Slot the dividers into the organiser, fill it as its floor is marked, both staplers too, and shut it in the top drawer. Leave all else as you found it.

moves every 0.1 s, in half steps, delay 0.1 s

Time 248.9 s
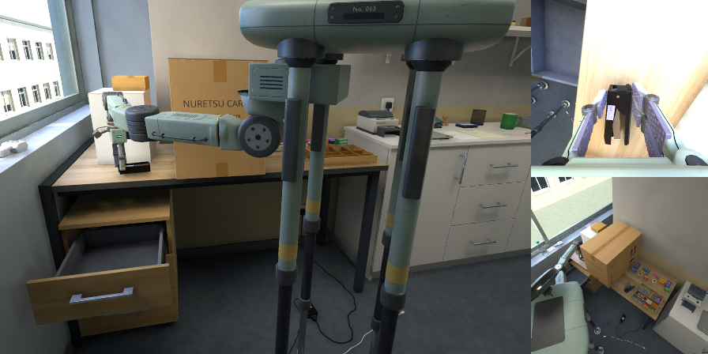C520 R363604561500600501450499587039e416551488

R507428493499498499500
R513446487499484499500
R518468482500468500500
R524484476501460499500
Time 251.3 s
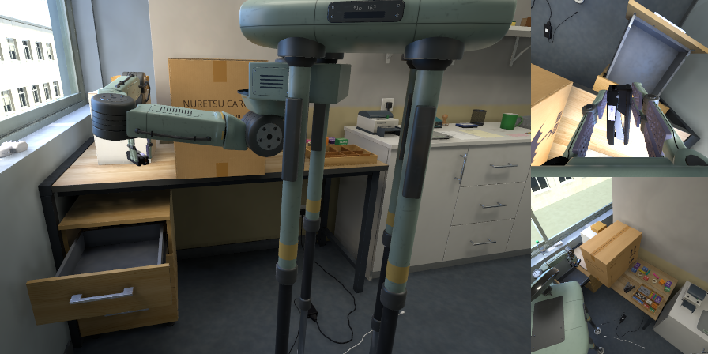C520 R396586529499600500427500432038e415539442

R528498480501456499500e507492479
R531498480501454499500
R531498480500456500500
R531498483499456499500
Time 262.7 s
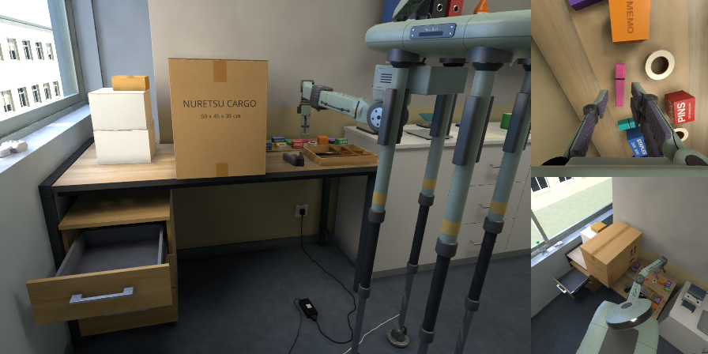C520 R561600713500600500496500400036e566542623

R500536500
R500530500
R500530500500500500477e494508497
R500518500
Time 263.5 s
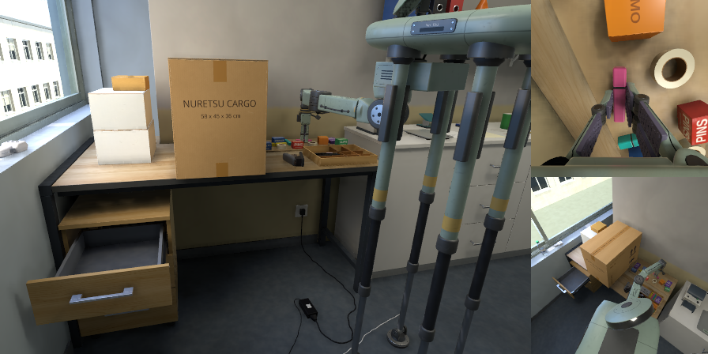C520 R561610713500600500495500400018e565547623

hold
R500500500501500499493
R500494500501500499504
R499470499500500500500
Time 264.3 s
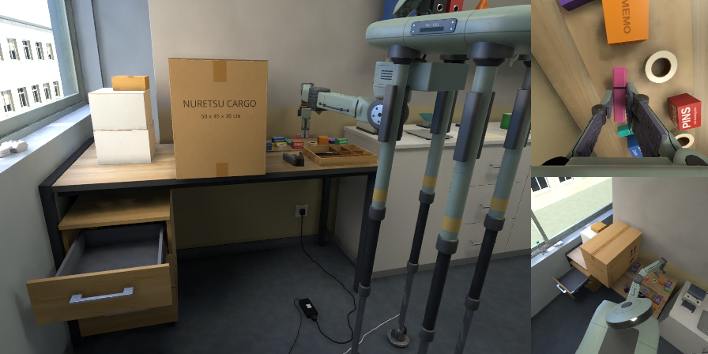C520 R562601711500600501491501400018e562543620

R559484415497558500500e438478438
R564490408497564497500e442486439
R565494407497564497500e452494446
R567494408499564499500e462494453
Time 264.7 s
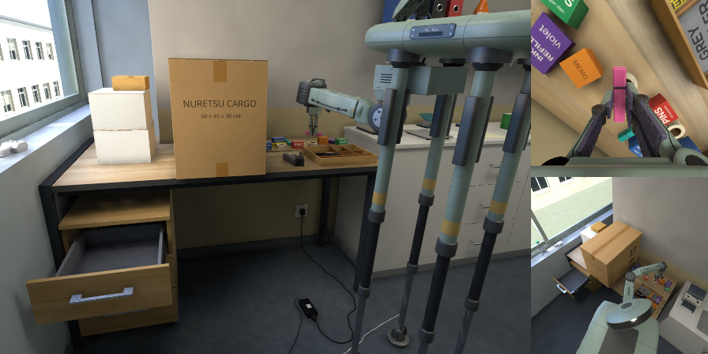C520 R574596695499600501453501412018e548537607

R565494410497564500500e469494458
R567494408496566499500e475496463
R565496410497564497500e477498466
R559504415499558499500e483506475
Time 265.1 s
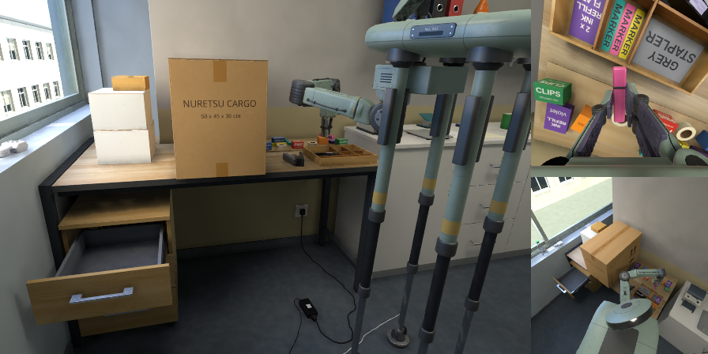C520 R588594675499600501417500444018e541536597

R551514427499546499500e487510482
R541522445499526499500e492512489
R530526462499510499500e496514496
R516518479e499508499
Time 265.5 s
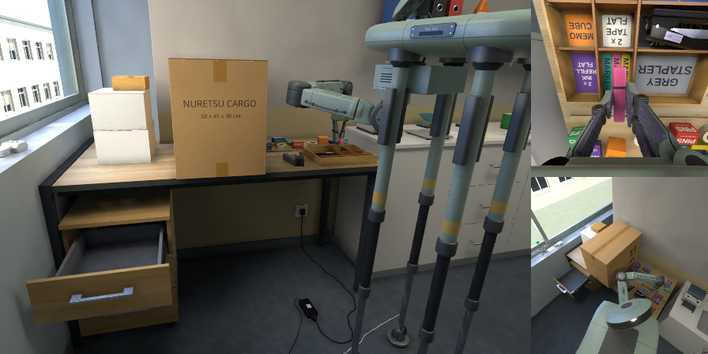C520 R599597659500600501403500474018e537537592

hold
hold
hold
R500516500
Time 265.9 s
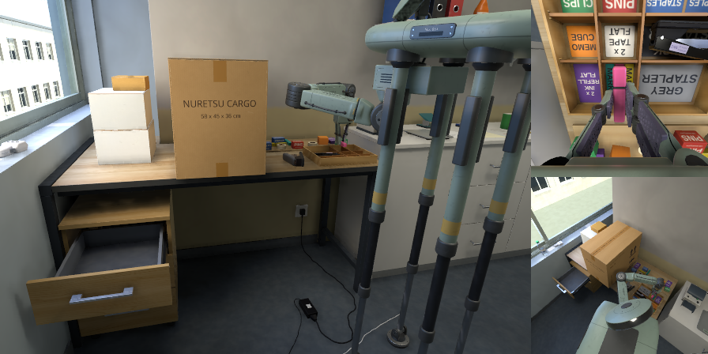C520 R601599656500600501403500475018e537538592

R500532500499500501500
R501540501
R501540501
R500536500
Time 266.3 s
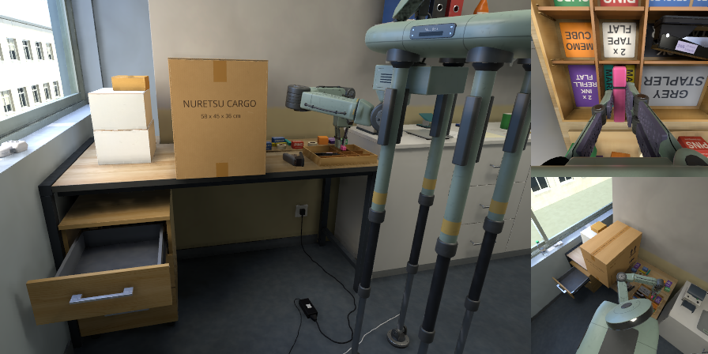C520 R601604656500600500403500475018e537541593

R500532500500500500513
R500520500e499502499
Re500498500
hold
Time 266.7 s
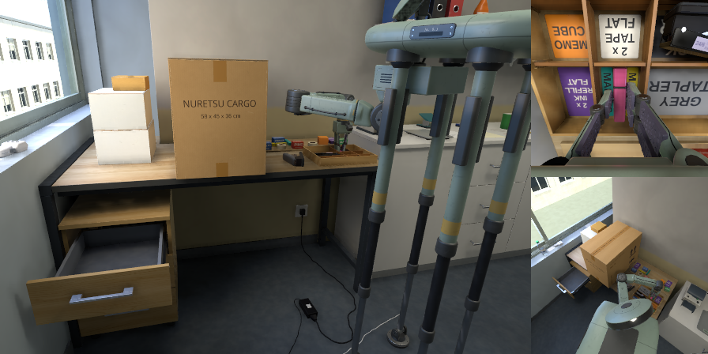C520 R601611657500600499403500475025e537544593

hold
hold
hold
R500474500
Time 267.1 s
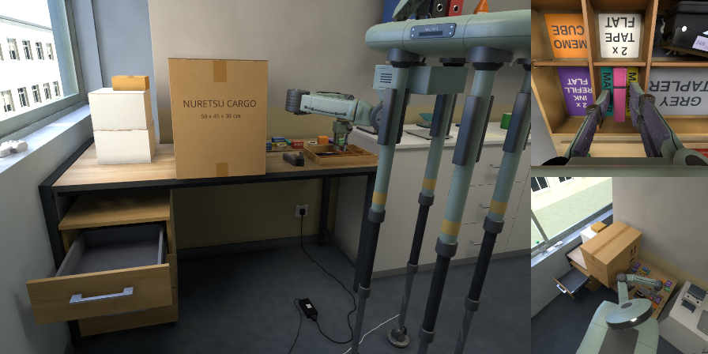C520 R601611657500600500403500475031e537544593

R500448500500500500539
R490436504e499464490
R477440511
R449456525
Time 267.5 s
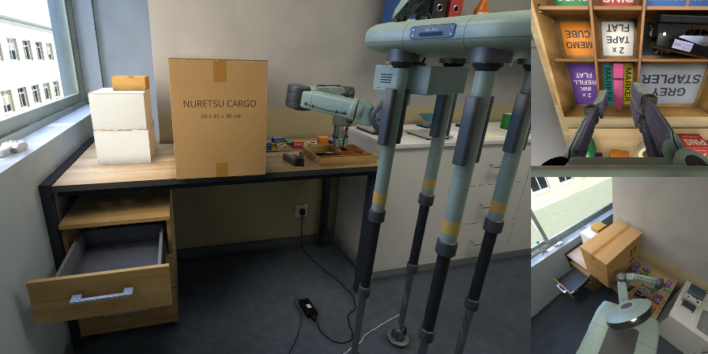C520 R599600657500600500403500475039e537539592

R419472541
R400486552e492502486
R392490554e494496489
R390490548
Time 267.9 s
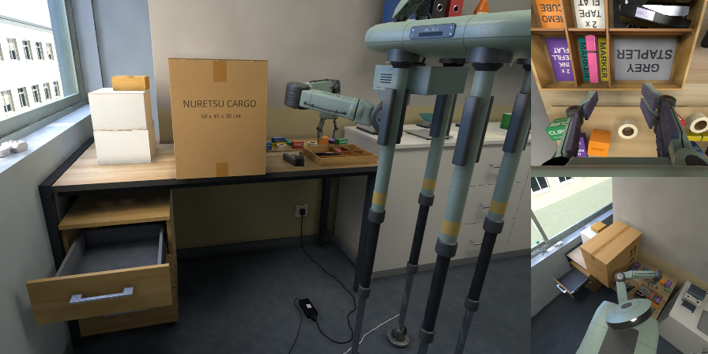C520 R582595666500600499403500475070e536538589

R388492541
R381494534
R380496527e496500490
R383498518e497498494
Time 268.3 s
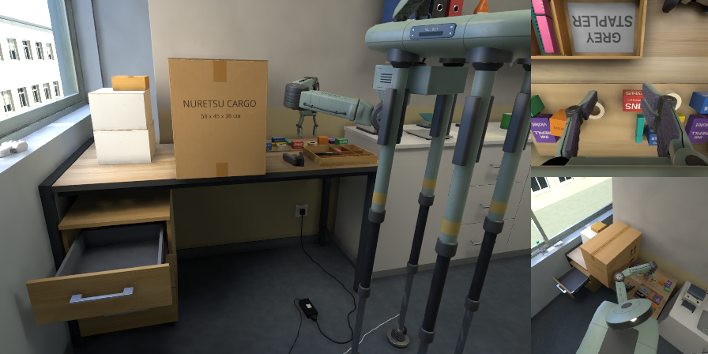C520 R556593675501600499403500475070e535539588

R388500513e499502499
R402510510e499508496
R424520506e500510503
R445526504
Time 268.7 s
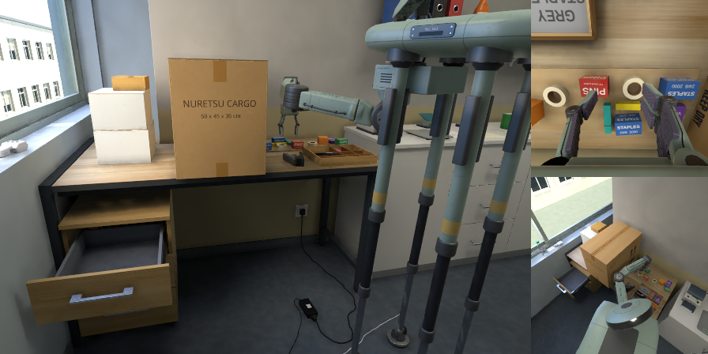C520 R534594677501600499403500475070e535539587

R463526506
R480516503
R493506501
hold
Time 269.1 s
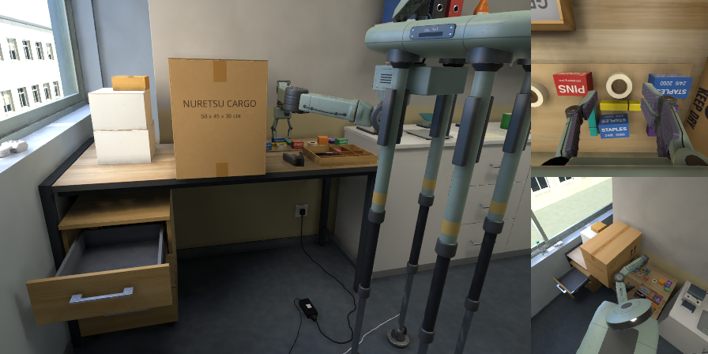C520 R527598678500600499403500475070e535542588

hold
R501524499
R503546497
R503550497501498499500
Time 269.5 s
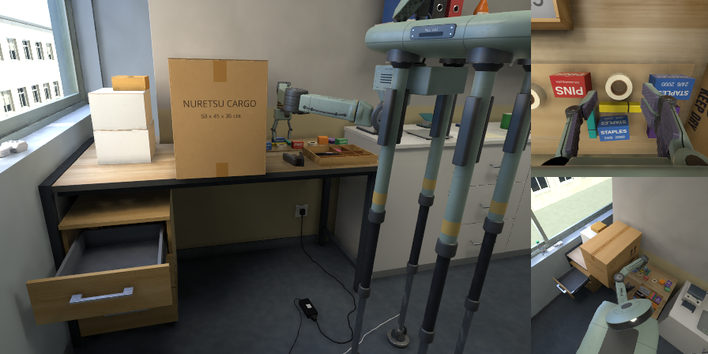C520 R527601678500600499403500475070e535543588

R500538500503498500477
R500520500
R500506500
hold
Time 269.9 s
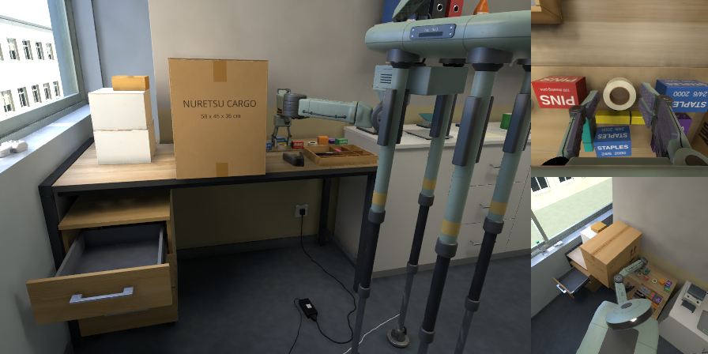C520 R527608678500600501403500474060e534548587

hold
R500500500500500500495
hold
hold
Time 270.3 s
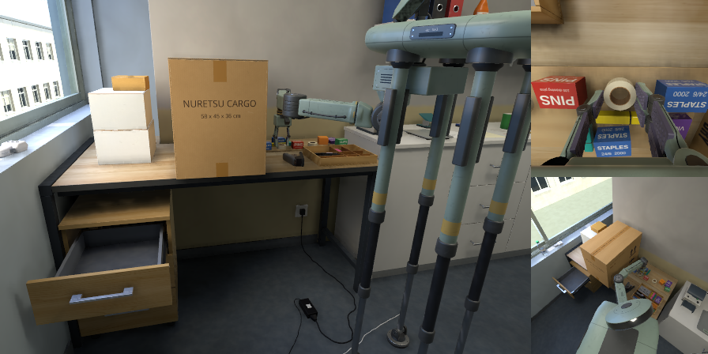C520 R527608678500600501403500474049e534548587

R500496500
R500472500e501476501
R506446500
R527438496
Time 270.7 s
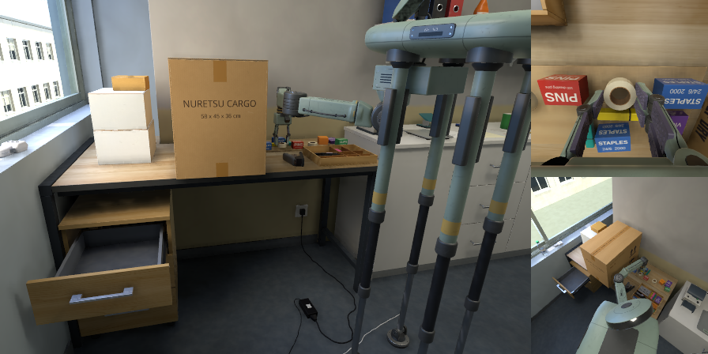C520 R527604678500600501403500474049e534546587

R554448492
R588466486
R617482482499502499500e499486493
R630490477e503484503
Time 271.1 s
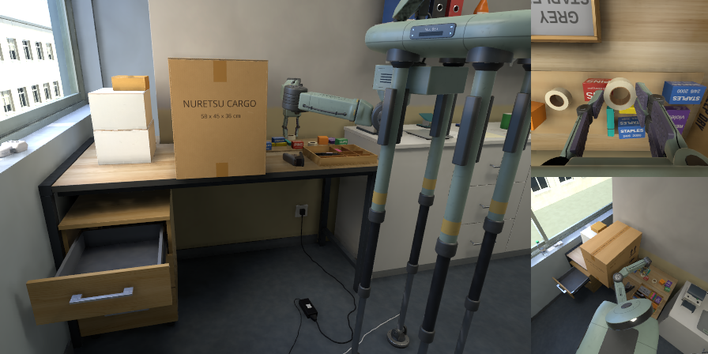C520 R542594675499600501403500474049e533540585

R634490473e504486504
R627492463e503492503
R623492451e503492503
R616492432e499490493
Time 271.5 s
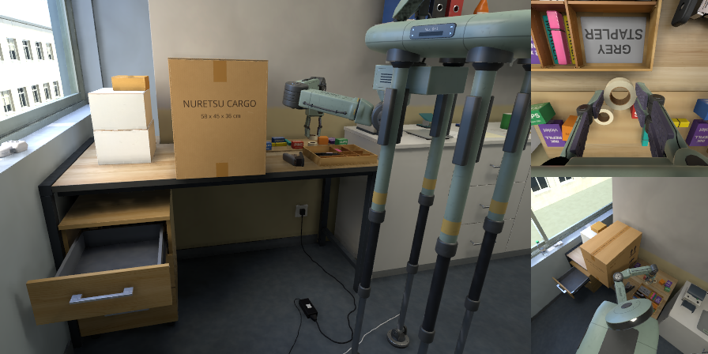C520 R570592668499600501403499475049e534537585

R608494418e497490489
R598496411e496488484
R592498408e499490490
R579508418e499492493
